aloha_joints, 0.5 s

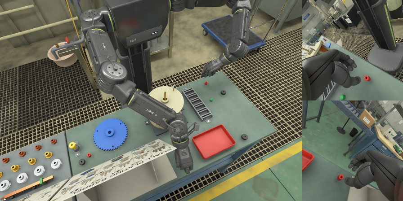R joints 86 11 -116 52 65 -48 74, 702 -103 66, 0 0 -100, 98 -22 0, 24, tips 12 21 104, 20 57 105, 6 58 105, -8 34 56, -18 33 50. L joints 84 75 -108 111 120 -63 -91, 358 267 83, 0 -1 -100, 39 92 0, 24, tips 13 -21 104, 20 -58 106, 5 -58 105, -8 -34 56, -18 -33 50. Torso joints 770. Base. Camera 837 -281 824, -53 21 -82, 44 90 -6
[1.473, 1.303, -1.886, 1.946, 2.092, -1.108, -1.589, 0.30, 0.013, -0.021, 0.104, 0.020, -0.058, 0.106, 0.005, -0.058, 0.105, -0.008, -0.034, 0.056, -0.018, -0.033, 0.050, 1.494, 0.189, -2.027, 0.902, 1.133, -0.845, 1.284, 0.30, 0.012, 0.021, 0.104, 0.020, 0.057, 0.105, 0.006, 0.058, 0.105, -0.008, 0.034, 0.056, -0.018, 0.033, 0.050, 0.770, 0.000, 0.000, 0.000]

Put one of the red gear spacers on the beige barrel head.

[1.472, 1.301, -1.886, 1.944, 2.092, -1.106, -1.590, 0.30, 0.013, -0.021, 0.104, 0.020, -0.058, 0.106, 0.005, -0.058, 0.105, -0.008, -0.034, 0.055, -0.018, -0.033, 0.050, 1.391, 0.126, -2.059, 0.757, 1.124, -0.755, 1.278, 0.26, 0.012, 0.024, 0.104, 0.019, 0.054, 0.105, 0.006, 0.056, 0.105, -0.008, 0.034, 0.055, -0.018, 0.033, 0.050, 0.770, 0.000, 0.000, 0.000]
